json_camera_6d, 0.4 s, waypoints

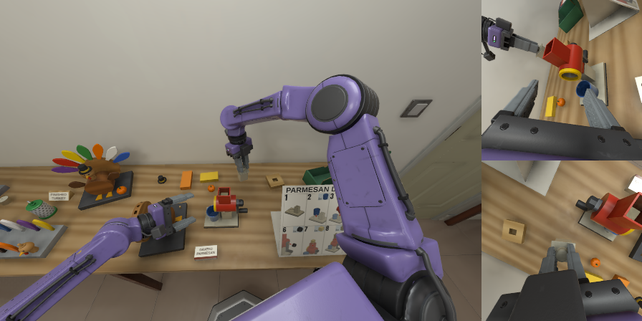R 9 27 665, 16 82 56, -77 45 -45, 21. L -175 165 556, 70 -15 70, 2 98 19, 80. Base. Camera 1547, 0 -71 -71
{"right": {"position": [0.009, 0.027, 0.665], "rotation": [0.621, 0.356, -0.698, -0.768, 0.454, -0.452], "gripper": 0.021}, "left": {"position": [-0.175, 0.165, 0.556], "rotation": [0.718, 0.116, -0.686, 0.020, 0.982, 0.187], "gripper": 0.080}, "base": [0.000, 0.000, 0.000]}

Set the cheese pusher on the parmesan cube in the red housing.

{"right": {"position": [-0.047, 0.022, 0.523], "rotation": [0.378, 0.454, -0.807, -0.921, 0.270, -0.280], "gripper": 0.016}, "left": {"position": [-0.175, 0.165, 0.556], "rotation": [0.719, 0.117, -0.686, 0.019, 0.982, 0.187], "gripper": 0.080}, "base": [0.000, 0.000, -0.001]}
